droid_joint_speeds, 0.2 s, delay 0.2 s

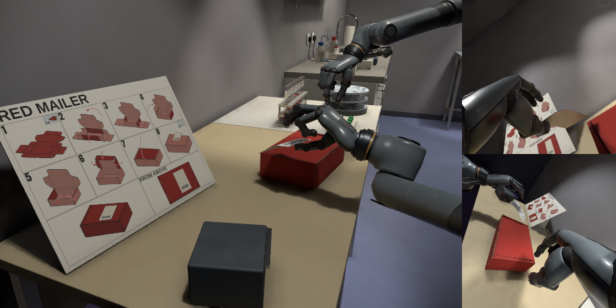R joints 62 90 -68 129 103 -29 -15, 516 -150 173, 9 17 -98, 49 85 20, 20, tips 17 22 124, 26 72 125, 6 44 74, -13 40 66. L joints -19 48 -30 123 -89 -47 116, 481 197 161, 90 5 -43, -43 -1 -90, 42, tips 16 -16 124, 26 -75 125, 6 -75 125, -13 -41 66. Torso joints 688. Base. Camera 186 910 404, 51 -78 -36, -84 -55 -1

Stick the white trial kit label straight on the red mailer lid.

[-0.15, -0.27, 0.14, -0.27, 0.20, -0.14, -0.44, 0.88, 0.000, 0.003, -0.001, -0.001, -0.009, -0.002, 0.000, 0.000, 0.001, 0.000, 0.000, 0.000, 0.31, -0.78, -0.49, -0.34, -0.22, -0.50, -0.59, 0.56, 0.000, 0.000, 0.000, 0.000, 0.000, 0.000, 0.000, 0.000, 0.000, 0.000, 0.000, 0.000, 0.014, 0.000, 0.000, 0.00]
